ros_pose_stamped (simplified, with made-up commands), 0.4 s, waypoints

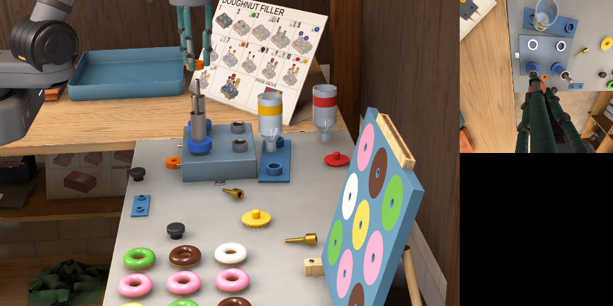R 499 216 234, -1 -1 -100, 71 -71 1, 39. Camera 553 -1496 764, 1 91 -41, 100 -3 -4
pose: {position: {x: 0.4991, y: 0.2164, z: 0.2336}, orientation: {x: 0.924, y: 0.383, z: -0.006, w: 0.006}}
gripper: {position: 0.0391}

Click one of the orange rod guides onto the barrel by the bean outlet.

pose: {position: {x: 0.5006, y: 0.2207, z: 0.2197}, orientation: {x: 0.924, y: 0.383, z: -0.003, w: 0.000}}
gripper: {position: 0.0296}
